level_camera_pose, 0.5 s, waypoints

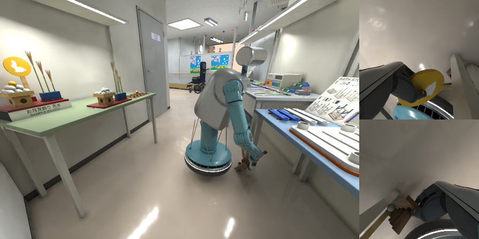R 593 778 914, 10 52 85, -3 86 -52, 7, tips 16 37 124, 22 60 125, 4 59 125. L 668 747 1230, -58 52 -63, 11 -72 -69, 3, tips 14 -36 124, 19 -54 125, 3 -55 125. Base. Camera 1036, -1 37 93, 100 1 0
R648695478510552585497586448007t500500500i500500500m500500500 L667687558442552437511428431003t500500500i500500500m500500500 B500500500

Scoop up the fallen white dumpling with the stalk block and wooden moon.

R649695481510551586498586449000t504529486i498484493m500486493 L667684558442551436511427432000t502476490i500515494m501506497
